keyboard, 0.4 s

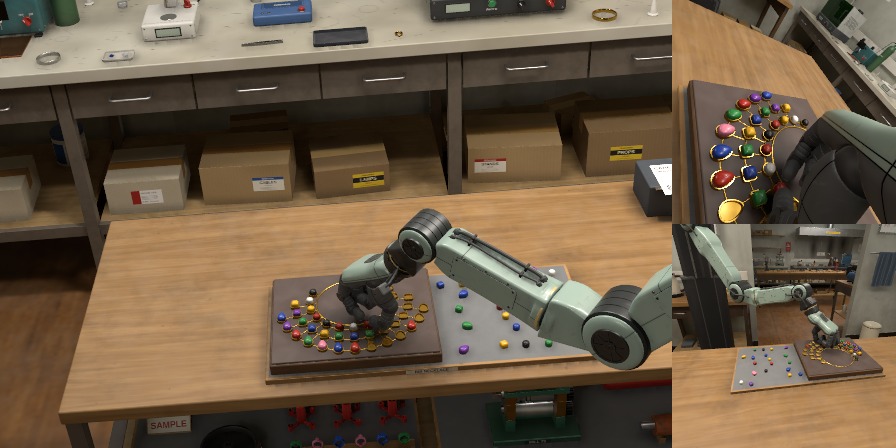R -28 1169 1427, 0 100 0, -73 0 69, 3, tips 22 40 128, 24 72 130, 8 52 88, -14 48 78. Camera 1216, -4 56 83, 100 7 0

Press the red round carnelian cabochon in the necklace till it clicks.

> r4 x3 thumb 0 4 1 index 1 -6 1 middle 0 0 1
